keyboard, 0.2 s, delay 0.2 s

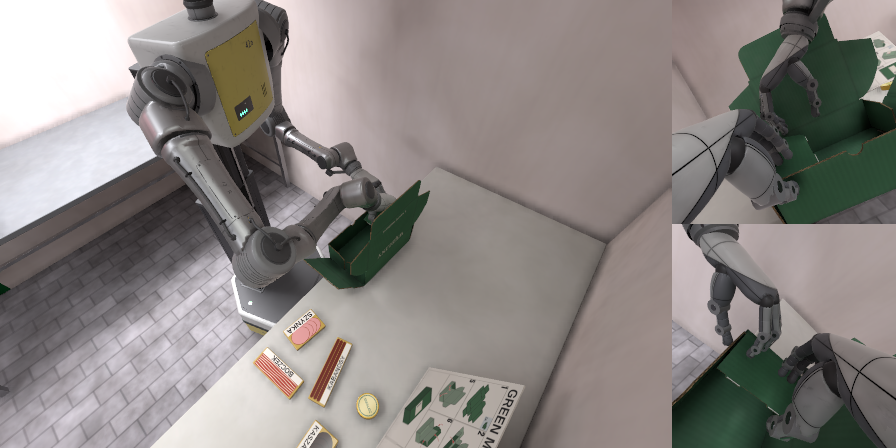R 122 799 664, 11 99 -12, 71 0 70, 54, tips 13 15 134, 25 86 135, 6 86 135, -12 87 131. L 93 833 760, 20 86 -47, -68 47 56, 31, tips 15 -28 134, 25 -74 136, 7 -75 136, -11 -79 132. Base. Camera 1723, -4 77 64, 100 5 0

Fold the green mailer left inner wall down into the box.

R> d13 f15 w15 j1 L> x1
